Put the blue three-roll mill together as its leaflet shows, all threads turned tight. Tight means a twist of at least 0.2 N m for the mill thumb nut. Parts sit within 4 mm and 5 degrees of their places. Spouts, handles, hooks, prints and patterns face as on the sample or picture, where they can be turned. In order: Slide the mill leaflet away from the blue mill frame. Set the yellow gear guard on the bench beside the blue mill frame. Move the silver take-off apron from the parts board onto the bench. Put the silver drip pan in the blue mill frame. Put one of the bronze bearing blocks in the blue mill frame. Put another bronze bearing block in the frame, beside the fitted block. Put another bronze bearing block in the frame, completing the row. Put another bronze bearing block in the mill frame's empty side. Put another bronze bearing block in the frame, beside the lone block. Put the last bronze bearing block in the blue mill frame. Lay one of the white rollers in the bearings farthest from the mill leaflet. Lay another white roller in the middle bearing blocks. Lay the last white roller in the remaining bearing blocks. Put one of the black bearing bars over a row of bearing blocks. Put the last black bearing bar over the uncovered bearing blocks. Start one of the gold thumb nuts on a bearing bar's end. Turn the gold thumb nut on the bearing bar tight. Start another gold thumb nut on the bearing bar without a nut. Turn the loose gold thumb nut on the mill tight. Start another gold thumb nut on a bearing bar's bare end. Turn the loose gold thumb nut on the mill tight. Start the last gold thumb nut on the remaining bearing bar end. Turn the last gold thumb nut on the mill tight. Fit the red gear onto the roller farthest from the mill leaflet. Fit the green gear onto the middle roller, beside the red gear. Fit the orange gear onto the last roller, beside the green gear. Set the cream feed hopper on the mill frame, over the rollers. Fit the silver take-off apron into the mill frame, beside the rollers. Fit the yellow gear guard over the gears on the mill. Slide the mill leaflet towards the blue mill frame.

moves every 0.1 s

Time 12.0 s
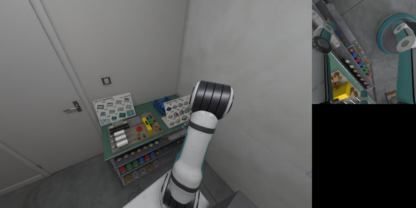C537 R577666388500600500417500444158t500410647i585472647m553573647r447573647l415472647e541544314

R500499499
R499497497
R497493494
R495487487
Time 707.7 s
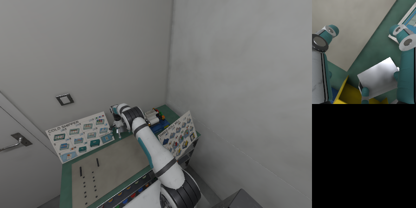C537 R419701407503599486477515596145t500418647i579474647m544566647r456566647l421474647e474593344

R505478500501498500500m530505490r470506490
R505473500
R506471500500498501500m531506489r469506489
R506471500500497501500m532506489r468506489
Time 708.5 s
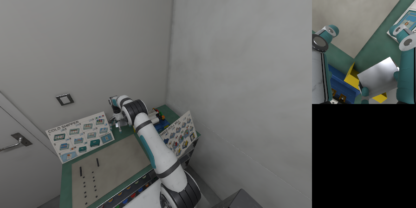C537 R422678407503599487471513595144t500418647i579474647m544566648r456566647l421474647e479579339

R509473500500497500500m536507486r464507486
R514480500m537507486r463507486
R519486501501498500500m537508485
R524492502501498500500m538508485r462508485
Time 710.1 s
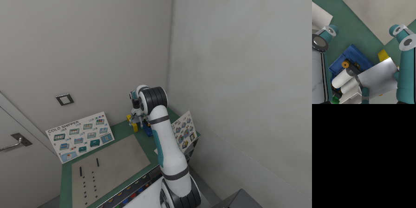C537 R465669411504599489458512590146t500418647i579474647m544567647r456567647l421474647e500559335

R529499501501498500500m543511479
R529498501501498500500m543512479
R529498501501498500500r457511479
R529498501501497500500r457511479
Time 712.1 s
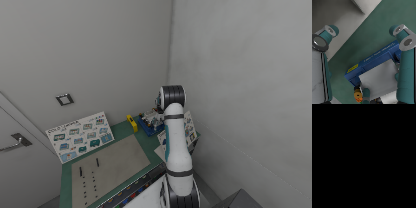C537 R513686414506600492445510583149t500418647i579474647m544570646r457570647l421474647e518560340

R500517499
R500516499
R500513499
R500509499
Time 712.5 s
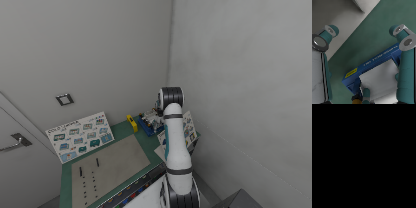C537 R513693414506600492445510583150t500418647i579474647m544571646r457571647l421474647e518563343

R500504499m541509481
hold
R501499499
Rr457511479
hold
Rm541508481
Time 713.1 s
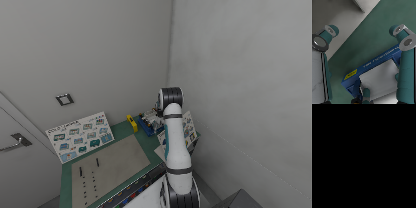C537 R513695414506600492445510583150t500418647i579474647m544571646r457571646l421474647e518564344

R500499499501499501500m541508482
R500500499
R501501498502500503500
R502502498502500504500
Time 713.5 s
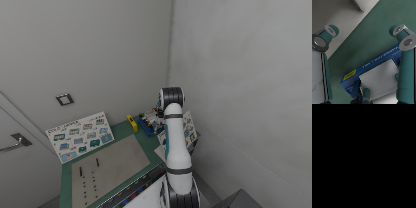C537 R513696414503600493444507583150t500418647i579474647m544571646r457571646l421474647e518564344

R503503498502499504500
R501504498501499504500r457510479
R501503499m541507482
R501502500
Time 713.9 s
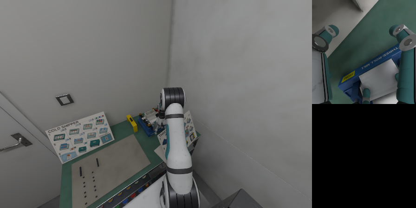C537 R514698414499600494443504582150t500418647i579474647m544571646r457571646l421474647e520564344

R502501500501500500500
R502500499m541507483
R502500499501500499500
R501500499502500499500
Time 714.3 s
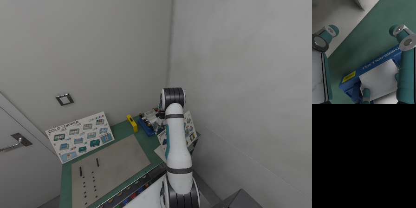C537 R514699414500600495443504582150t500418647i579474647m544571647r457571646l421474647e520565345

R499500498502500498500
R499499498502501497500
R499499498r458509480
R499498498500500498500m540506482
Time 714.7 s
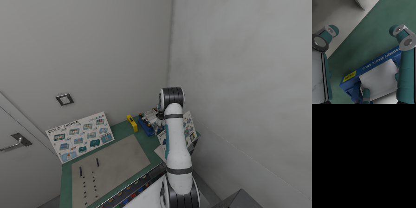C537 R514699414503600497444504582150t500418647i579474647m544571647r457571646l421474647e519564344

R499498499498500497500
R499497500497500497500r458509481
R498497502495500497500
R498498503494500496500
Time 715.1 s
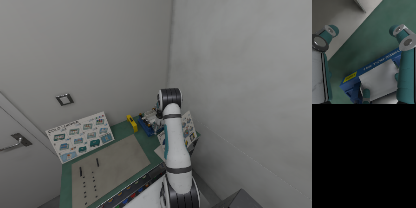C537 R513698414508599490444513582150t500418647i579474647m544570646r456571646l421474647e517566346

R498498502495500497500r458508482
R499498501497500498500
hold
hold
R500500500t500501500i498501500m525499493r474499493l502501500
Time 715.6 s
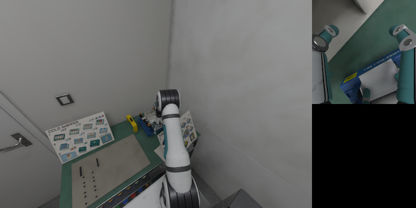C537 R513698415511598486445517581150t500418647i579474647m544570646r456571646l421474647e516569348

R499500501t500505500i495502500m508493499r492493499l505502500
R499500501t500508500m503493500r498490500l508503500
R499500500i495502500m501494500r499494500l505502500
R499501500t500501500i495501500m499494500r500495500l505501500
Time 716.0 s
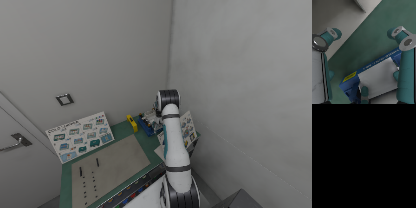C537 R512698416511599487445517582136t500425647i573476647m543563647r457562647l428477647e516569348

Rt500500499i495501500r501496500l503501500
R500500500t500501500i497501500
Rt500503500
Ri495502501m498496501r502496501l505502501
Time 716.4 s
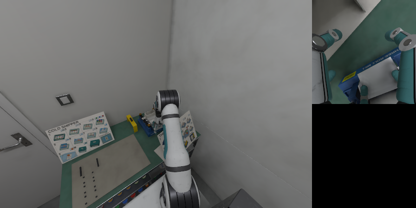C537 R512698416511598487445517581130t500426647i569477647m542559647r458558647l431477647e515569348

Rt500506501i489504501m494491501r506491501l511504501
Rt500510501i484505501m491486501r509487501l516505501
Rt500500499i504499499m502503499r498503499l497499499
R500499499t500496499
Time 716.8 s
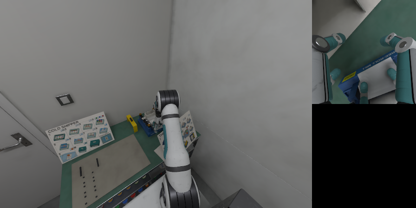C537 R512698416511598486445517581110t500433647i558481648m536549648r464550648l442481648e515570348

R499499498
Rt500498500
Rm502502500l498499500
Rr499501500
Rm502502500
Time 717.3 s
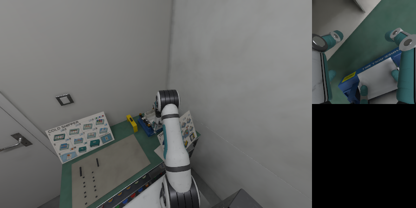C537 R512698416511598486445517581128t500428647i569478646m542558647r458558646l431478646e515569348

R501498499
R501495499
R499489499500499500500
R496481499500497500500
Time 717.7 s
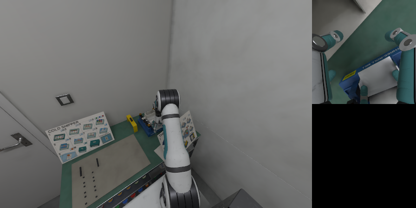C537 R511695416511598486444518581129t500428647i569478646m543559647r458559647l431478646e515568347

R491474501500493501500t500504500i496501500m498497500r502497500l504501500
R485469504500488501500t500508500i492502500m496495500r504494500l507502500
R480468507500485501500t500511500i489503500m494492500r506492500l510503500
R476469508500483501500t500509500i489504500m494491500r507491500l511504500
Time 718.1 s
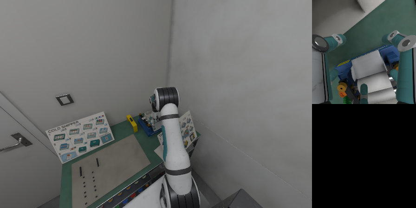C537 R504682418512599489429517569113t500437647i561480646m539553647r462552646l439480646e513563343

R474469509501482501500t500506500i489504500m493491500r507491500l511504500
R474470509501482502500t500504500i489504500m493490500r507490500l511504500
R472475510500482502500t500504500i489504500m493490500r507490500l511504500
R470482511500482501500t500506500i489504500m493490500r507490500l511504500
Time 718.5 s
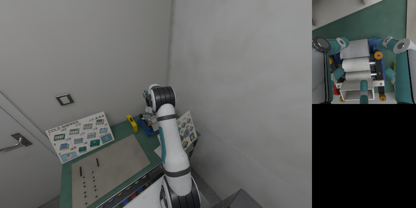C537 R491670423513599493412514546091t500443647i548485646m531542647r470541647l452484647e509561340

R466489512501482501500t500508500i489503500m493490500r507490500l511504500
R464495513501482502500t500510500i489503500m493490500r507491500l511503500
R463498514501482502500t500510500i496501500m497496500r503496500l505501500
R463499514501482502500t500511500i496501500m497496500r503496500l505501500
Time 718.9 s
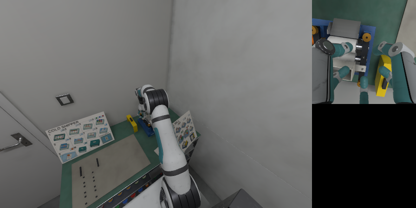C537 R475668429512599498403512520069t500454647i538488646m524533647r477533647l462488647e502566342

R462499514501482502500t500505500i499500500m499499500r501499500l501500500
R463499514502482501500t500506498i489504497m493490497r507490497l511504497
R464502514502482501500t500501500i499500500m499499500r501499500l501501500
R465506513502482502500t500504500
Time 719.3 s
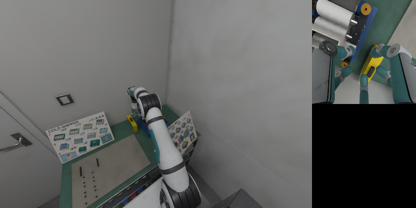C537 R458669436510599502401510492057t500460646i533489645m521528646r480528646l467490646e494574346

R467511512502483502500t500507499i493502498m495493498r504494498l508502498
R470518511502482502500t500500501i502500501m501501501r498502501l498499501
R473524510502482502500t500500501i500500501m500499500r499500500l499500500
R474527510502482502500i505499502m503505501r497505501l494498501
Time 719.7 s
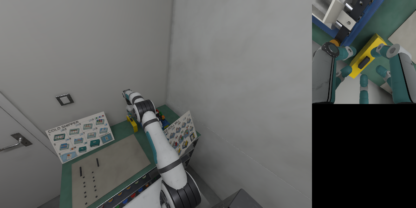C537 R444678441507600507407509465056t500462647i533489646m520528646r479528646l467489646e488586349

R476527510502483502500
R478525508502485502500
R482519506502488502500
R489512504502492501500
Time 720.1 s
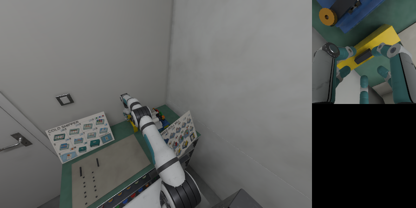C537 R435689444503599510416508446059t500463647i535489647m522531646r478531646l464488646e483599352

R495505502501495501500
R499501501
hold
hold
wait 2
